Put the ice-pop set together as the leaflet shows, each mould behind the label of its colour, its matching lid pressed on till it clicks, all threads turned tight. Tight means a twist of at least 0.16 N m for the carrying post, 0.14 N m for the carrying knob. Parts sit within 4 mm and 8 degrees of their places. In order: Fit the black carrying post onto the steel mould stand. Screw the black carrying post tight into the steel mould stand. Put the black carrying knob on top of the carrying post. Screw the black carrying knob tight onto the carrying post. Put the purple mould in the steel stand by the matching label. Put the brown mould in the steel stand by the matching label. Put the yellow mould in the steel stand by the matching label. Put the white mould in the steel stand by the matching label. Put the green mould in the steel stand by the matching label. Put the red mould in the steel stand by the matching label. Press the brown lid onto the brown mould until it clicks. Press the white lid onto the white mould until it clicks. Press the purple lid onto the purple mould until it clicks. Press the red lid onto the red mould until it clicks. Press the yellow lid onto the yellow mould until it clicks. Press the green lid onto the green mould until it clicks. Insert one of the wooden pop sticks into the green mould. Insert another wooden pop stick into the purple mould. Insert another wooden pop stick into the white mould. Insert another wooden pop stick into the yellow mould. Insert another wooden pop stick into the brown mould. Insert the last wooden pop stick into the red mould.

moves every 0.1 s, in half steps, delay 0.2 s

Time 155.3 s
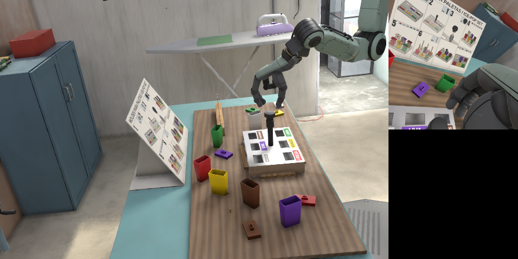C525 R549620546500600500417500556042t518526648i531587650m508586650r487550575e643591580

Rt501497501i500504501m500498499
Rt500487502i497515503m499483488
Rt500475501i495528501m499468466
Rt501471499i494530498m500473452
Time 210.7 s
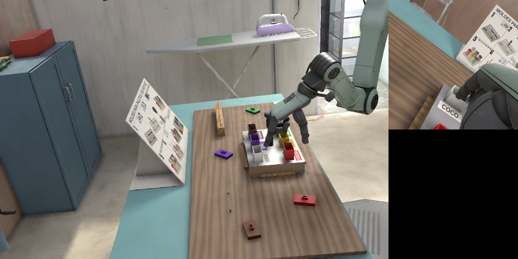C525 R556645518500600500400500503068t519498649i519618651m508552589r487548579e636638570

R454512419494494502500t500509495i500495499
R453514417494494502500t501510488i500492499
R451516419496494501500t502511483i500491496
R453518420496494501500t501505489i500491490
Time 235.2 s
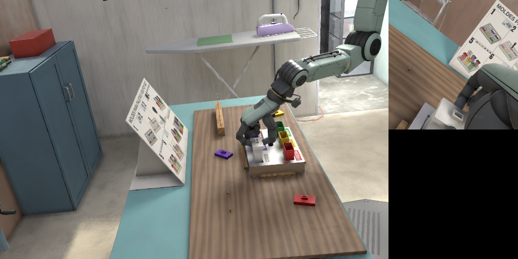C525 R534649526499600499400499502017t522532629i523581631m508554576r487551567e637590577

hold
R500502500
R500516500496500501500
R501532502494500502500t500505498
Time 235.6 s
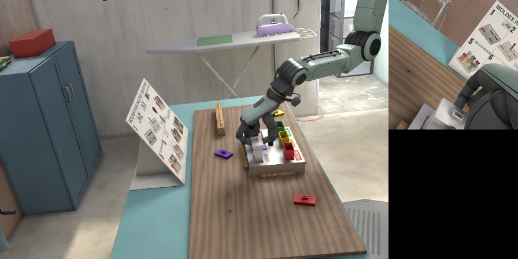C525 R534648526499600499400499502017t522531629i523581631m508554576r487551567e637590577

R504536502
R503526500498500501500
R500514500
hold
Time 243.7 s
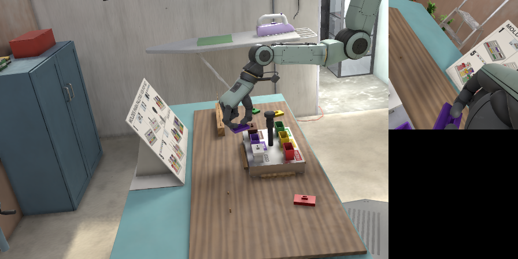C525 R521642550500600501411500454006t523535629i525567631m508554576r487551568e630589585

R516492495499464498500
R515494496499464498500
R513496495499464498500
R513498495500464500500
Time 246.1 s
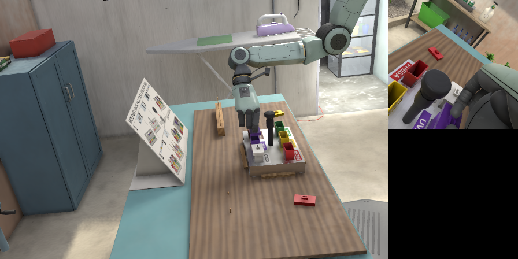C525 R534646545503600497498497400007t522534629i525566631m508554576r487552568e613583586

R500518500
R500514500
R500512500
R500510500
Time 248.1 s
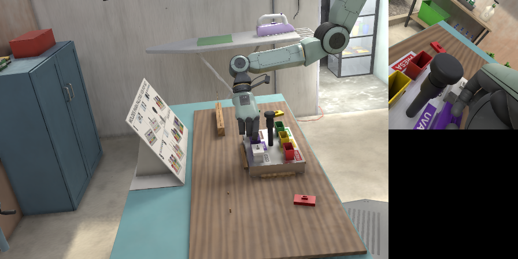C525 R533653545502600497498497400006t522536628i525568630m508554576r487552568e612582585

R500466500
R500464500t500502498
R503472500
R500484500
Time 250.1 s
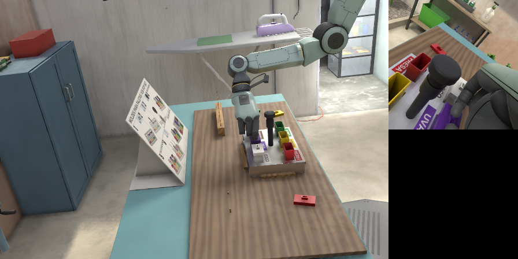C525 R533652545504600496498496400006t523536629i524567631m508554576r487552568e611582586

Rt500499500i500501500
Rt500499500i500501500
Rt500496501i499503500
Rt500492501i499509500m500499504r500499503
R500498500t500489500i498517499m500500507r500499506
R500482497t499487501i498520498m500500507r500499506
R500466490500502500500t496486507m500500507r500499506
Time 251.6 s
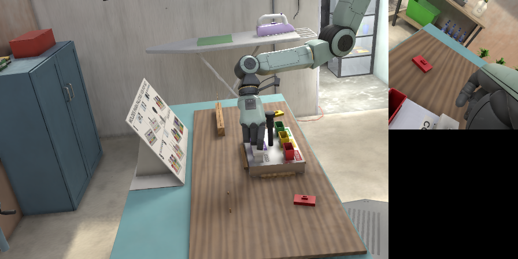C525 R536647519503600498488498401031t521521631i522590630m508552590r487548579e615583577

R541526407500512503500
R548530412500512503500
R555534418500512503500
R560536425500512503500
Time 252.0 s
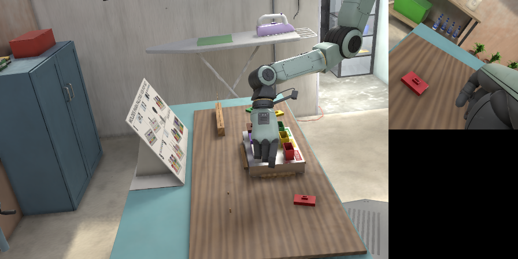C525 R543651497502600499479500402029t522523628i522590630m508552590r487548579e618583569

R558540429500510503500
R553544438498510501500
R533546461
R512544486
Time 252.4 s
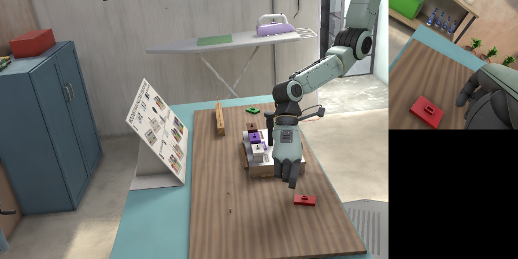C525 R555659480501600501471501404029t522523628i522590630m508552590r487548579e624584564

R502526499
R500508500500500500500
hold
hold
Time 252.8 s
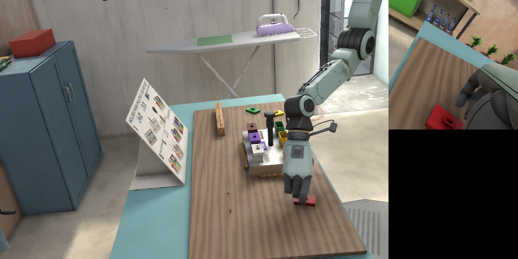C525 R559668475500600500468500405029t522523628i522590630m508552590r487548579e624583561

R501500502
hold
R498508501t500503500i500496500
R500522500t500504500i501495500
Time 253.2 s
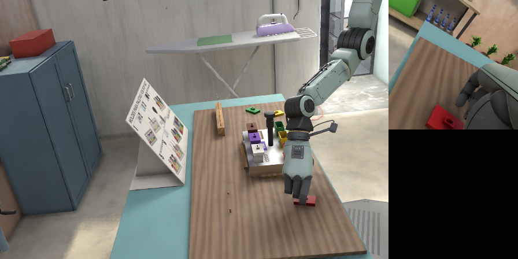C525 R560668475500600500468500405029t522523628i522590630m508552590r487548579e624583561

R500530500i501495500
R501528502t500504500i501495500
R500518500t500504500i500495500
R500508500i500495500
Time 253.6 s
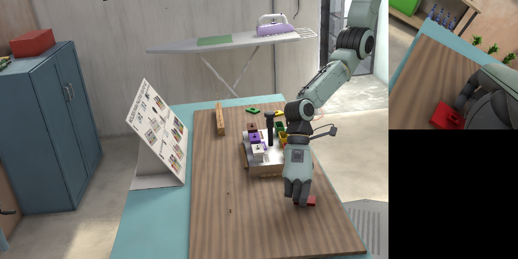C525 R560671475501600500468500405024t522526628i523585630m508552590r487548579e623582559

Rt500499500i500500501
Rt500500499i500499500m500500498r500500499
Rt500503499i500497499m500499496r500500496
R501496504t501505499i501495499
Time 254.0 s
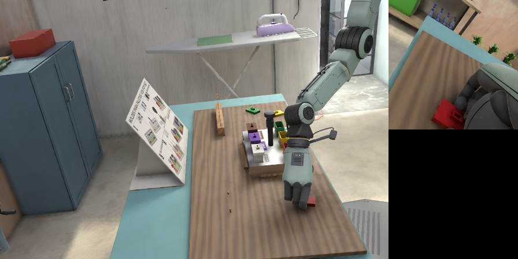C525 R559673475500600500468500405020t522528629i523581630m508552590r487548579e622581559

R502478509500502500500m500500496r500500496
R501464517500512500500t500505499i501494499m500500496r500500497
R501460530500524500500i501494498m500500496r500500497
R502462542500530500500i501493498m500500496r500501497
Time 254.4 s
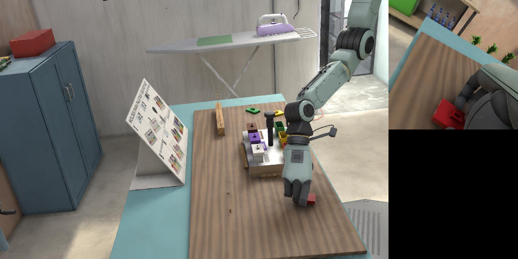C525 R559670476500600500467500406017t523530628i523580630m508552585r487548575e623583560

R501464547501534502500t500505498m500500496r500501497
R500466548503536500500
R500466548502536499500m500501497r500501497
R500466548500536500500
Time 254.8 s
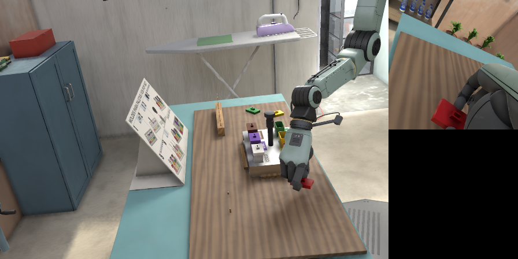C525 R560662485500600500446500416017t522531629i523580631m508552579r487549571e633588569

R498468550501536502500
R498470550503536500500m500501498r500502499
R500470548502536499500
R500472548500536500500
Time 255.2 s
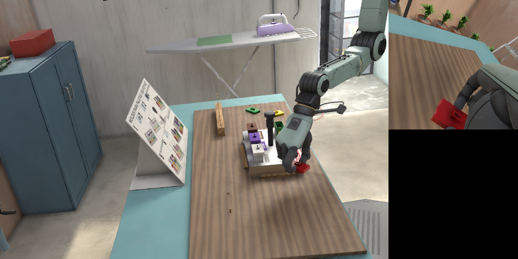C525 R559655496500600499425500434017t522531629i523580631m508553577r487550568e642591577

R501476550503536500500
R501480550503536500500
R500484548503536500500
R500488548502536499500
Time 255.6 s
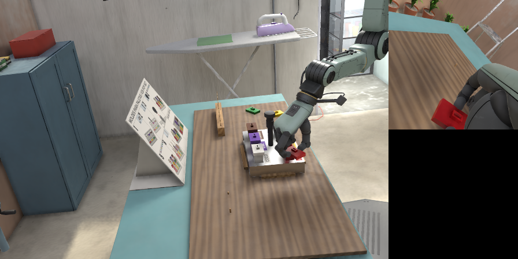C525 R560649507500600499410500457017t522531629i523580631m508554575r487552568e647592583

R499488547500536500500
R499490547503536500500
R501490547503534500500
R501496537503528500500
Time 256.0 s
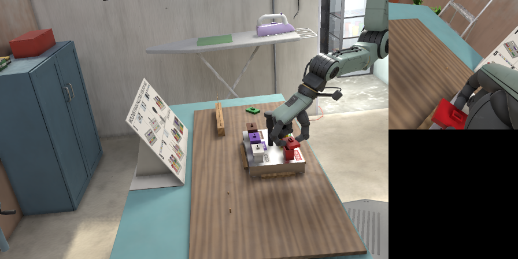C525 R559646518500600499402500483017t522531629i523580631m508554575r487552568e651592586

R500508526502520499500
R500510516502512499500
hold
R500502500
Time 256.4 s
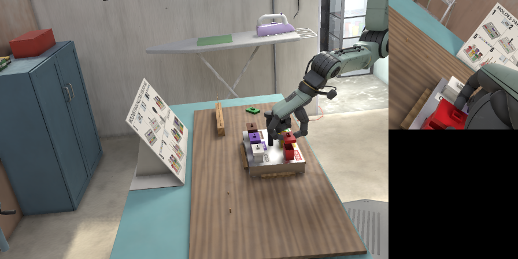C525 R560646525500600499400500501017t522531629i523580631m508554575r487552568e653592587

hold
hold
R500506500498502504500
R500514500498502507500
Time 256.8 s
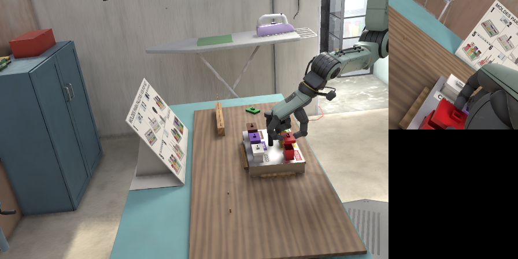C525 R560646525500600500400500502017t522531629i523580631m508554575r487552568e653592587

R503522500
R501524502
R500522500
R500520500
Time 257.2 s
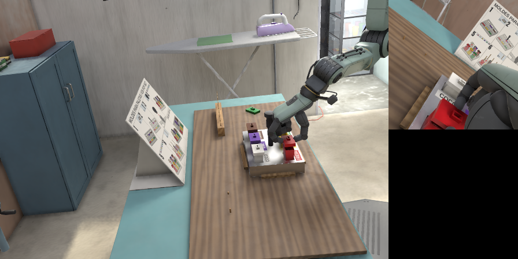C525 R560650525498600499400498503017t522531629i523580631m508554575r487552568e654592588

R500514500
R500512500
R500508500
R500506500
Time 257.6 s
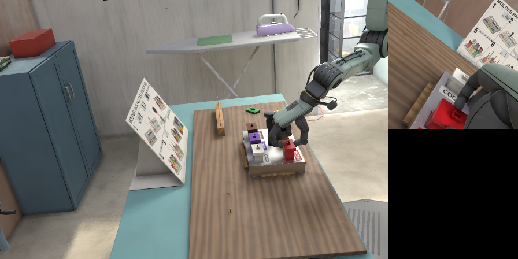C525 R560654525498600499400498503017t522531629i523580631m508554575r487552568e654592588

R500504500
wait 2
R500506500t501508497i502488495m500500502r500499501
R500508500t501515495i503483492
R500514500t501516494i503482491m500500501
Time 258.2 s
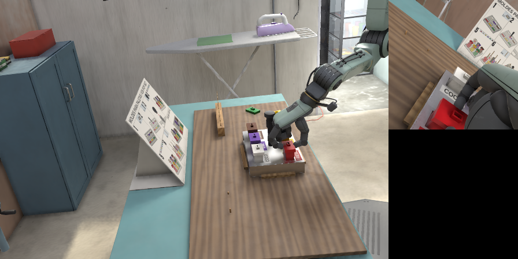C525 R560655525497600499400497503017t522531629i523580631m508554575r487552568e654592588

R501518502m500500499r500500499
R501522502i503482492
R501526502
hold
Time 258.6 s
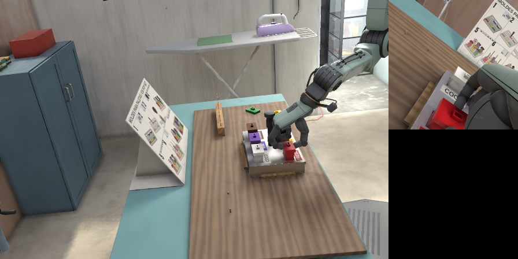C525 R560655525497600499400497503017t522531628i523581630m508554577r487551568e654592588

hold
hold
R501508502t502512497i502486496r500501500
R501494502t501509498i501488497
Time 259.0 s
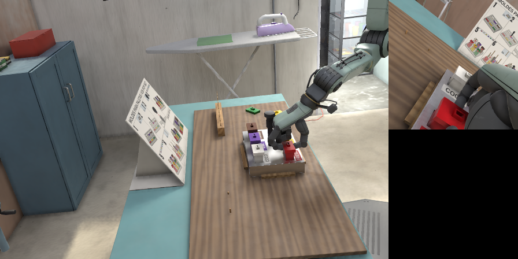C525 R560656525497600498400497503016t522532627i524580629m508554576r487551567e654592588

R500482500t501508498i501489497
R500468500t501507498i502490497
R501464502t500506498i501491497
R501470502
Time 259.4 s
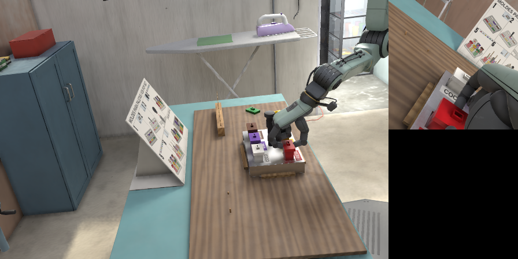C525 R560654525498600499400498503016t522532628i523581630m508554576r487552567e654592588

R500484500t500504498i501493497
hold
hold
R497518500497498500500
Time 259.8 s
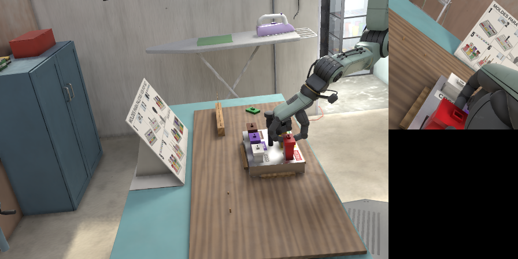C525 R560648525497600499400497503017t522531629i523581631m508554576r487552567e654592589

R497534500496496501500
R498536501
R500528500
R500516500
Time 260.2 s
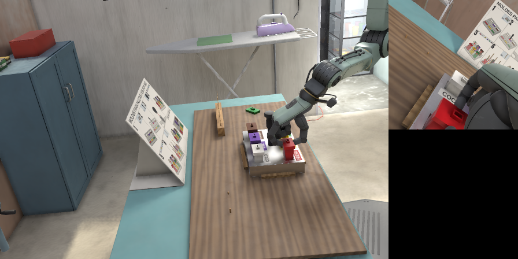C525 R559653525497600497400497502017t523531629i523581631m508554576r487552567e654592589

hold
hold
Rt500502499i501496499
Rt499500500i500499500
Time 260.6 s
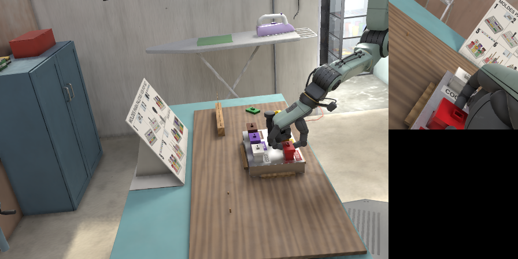C525 R559656525497600497400497501017t523532628i523581630m508554576r487552567e654592589

Rt500499500i500501500
Rt500499500
Rt500499500i500501500
Rt500498500
Rt500494502i499505500m500500501r500500501
R500496500t500492500i499508499m500499506r500498505
R500480500t499494500i499506500m500500507r500499506
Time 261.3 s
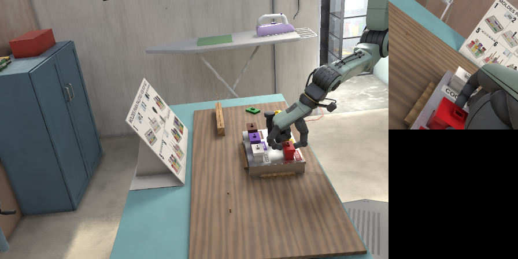C525 R559656525497600497400497501020t523530628i523583630m508554576r487552567e654592589

R500460500t500498499m500500507r500499506
R500432500m500500507r500499506
R498412501t500501500m500499506r500498505
R499404511500498500500i500499500r500498504
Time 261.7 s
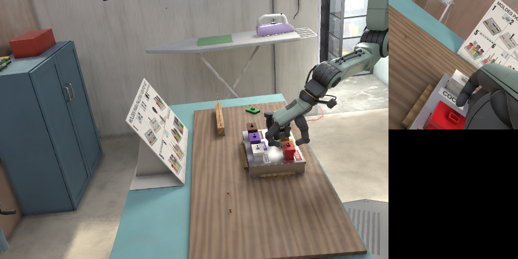C525 R559652525497600497400497502031t522522628i522590630m508553583r487551574e655592589

R497406525r500499502
R493434556500496497500
R489464587500492497500
R488488601499492498500
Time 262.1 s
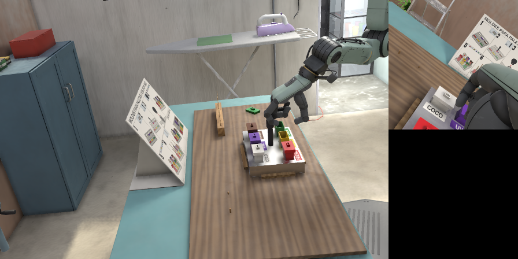C525 R559632528496600496400496501029t522523628i522590630m508552589r487548579e655592589

R488498601497492500500
R490504597500492500500
R492508593500492500500
R491512589500494500500
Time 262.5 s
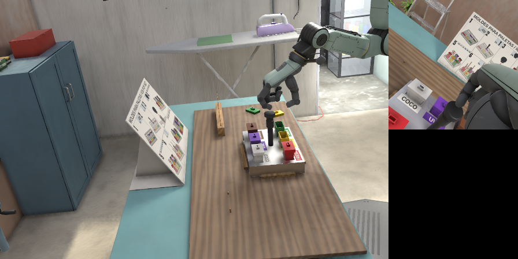C525 R556627548498600495400498494029t522523628i522589630m508552589r487548579e663592593

R489516590500494500500
R489518590500494500500
R490522591500494500500
R489524593500492500500
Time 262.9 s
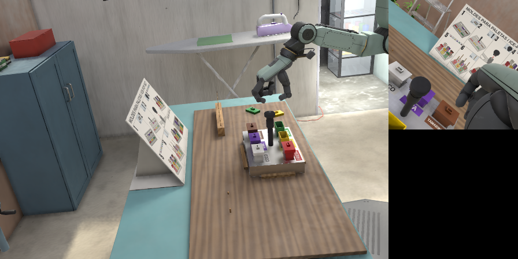C525 R554629568499600494401498488029t522523628i522589630m508552589r487548579e668592591

R488526595499492498500
R488530598500492497500
R488534598502492499500
R488536598500494500500
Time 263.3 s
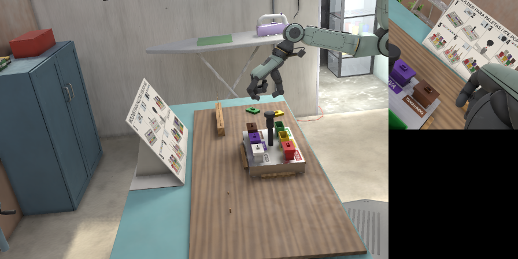C525 R552634589500600492402498482029t522523628i522589630m508552589r487548579e664592588

R490538597499494498500
R490540597500492497500
R488542595502492499500
R489544593502492499500
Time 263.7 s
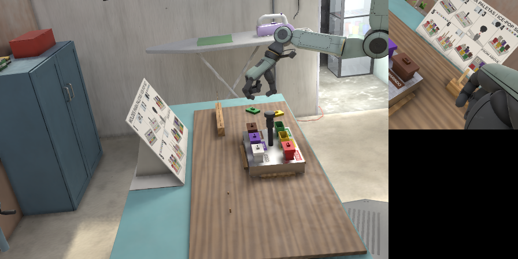C525 R550643610501600490403499477029t522523628i522589630m508552589r487548579e654592590

R489544590502494499500
R490540581502494499500
R494532563502496499500
R496522544500498500500
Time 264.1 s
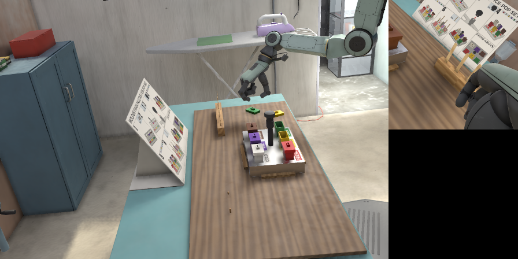C525 R547652631503599490404499471029t522523628i522589630m508552589r487548579e642591599

R499510521
R499502506
hold
hold
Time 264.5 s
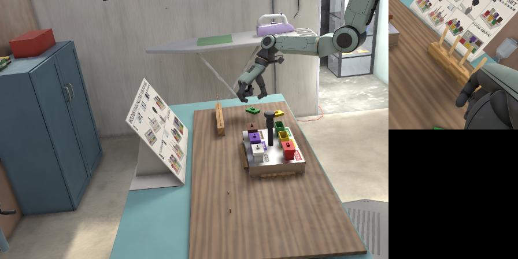C525 R546658641503599489405499468029t522523628i522589630m508552589r487548579e636589606

B499500500
B490500500
B476500501
B464500500
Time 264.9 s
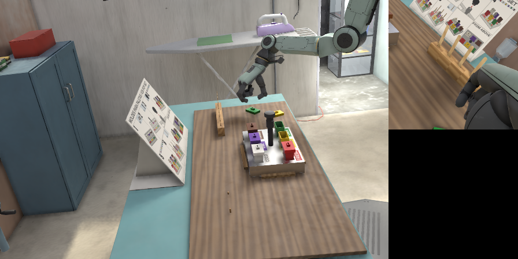C525 R546658641503599490405500469029t522523628i522589630m508552589r487548579e636589606

B457500500
B456500500
B463500500
B476500499
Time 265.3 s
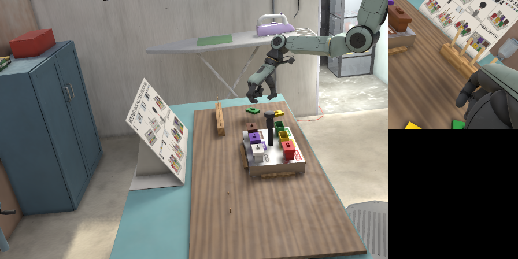C525 R559658635503599490405500468029t522523628i522589630m508552589r487548579e649589600

B490500499
hold
hold
hold
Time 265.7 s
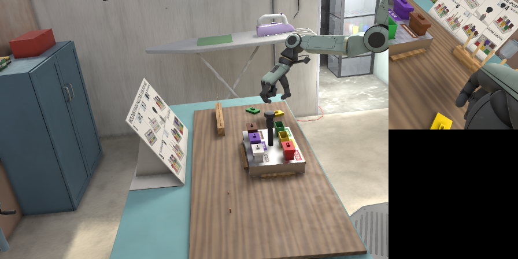C525 R570657631503599490405499469029t522523628i522589630m508552589r487548579e660589596

hold
hold
hold
hold
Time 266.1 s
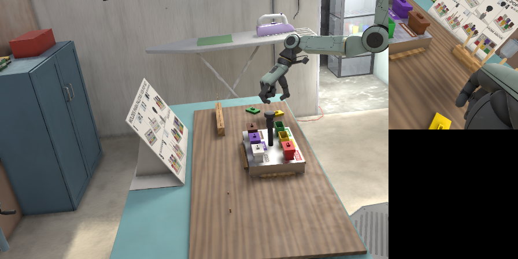C525 R569658631503599490405500468029t522523628i522589630m508552589r487548579e660589596

R497546500t500501500i500498500
R497584500500498500500t500504500i501495500
R499570498
R498532501t500505500i500495500
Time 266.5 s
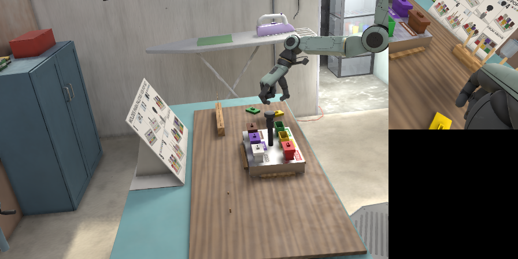C525 R569661631503599490405500468028t522523628i522589630m508552589r487548579e659589596

R500512500i500495500
Rt500503500i500495500
Rt500503500i500495500
Rt500503500i500495500
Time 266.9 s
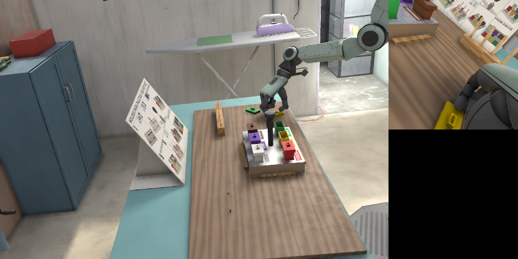C525 R569671631503599490405500468020t522528628i523582630m508552589r487548579e656588598

Rt500503500i500496500
Rt500503500i500496500
Rt500504500i500496500
Rt500504500i500496500
